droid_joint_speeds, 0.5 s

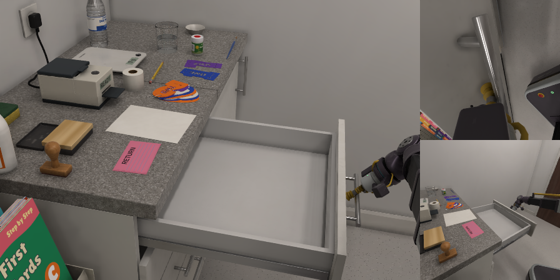R joints 46 77 92 92 40 -81 -9, 587 -380 754, 45 45 -77, -54 -55 -64, 40. Torso joints 548. Camera 3 389 1459, 72 -45 -52, -52 -85 2

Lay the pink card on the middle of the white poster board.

[0.06, 0.17, -0.011, -0.011, -0.03, -0.14, 0.07, 0.00, 0.000]
